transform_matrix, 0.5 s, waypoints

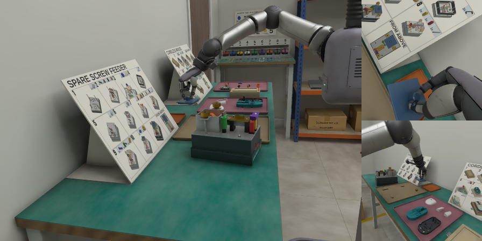R 589 -91 107, 0 0 -100, 96 28 0, 3, tips 12 29 105, 13 53 106, 5 37 57, -8 35 50. Base. Camera 299 1001 369, 27 -91 -30, -96 -27 -6
matrix: -0.275 0.961 0.001 0.589 0.961 0.275 0.001 -0.091 0.001 0.002 -1.000 0.107; gripper: 0.003; thumb: 0.012 0.029 0.105; index: 0.013 0.053 0.106; middle: 0.005 0.037 0.057; ring: -0.008 0.035 0.050
base: 0.000 0.000 0.000

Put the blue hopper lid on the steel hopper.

matrix: -0.318 0.948 -0.002 0.525 0.948 0.318 0.007 0.034 0.007 0.000 -1.000 0.153; gripper: 0.000; thumb: 0.013 0.037 0.103; index: 0.014 0.045 0.104; middle: 0.005 0.037 0.056; ring: -0.008 0.035 0.049
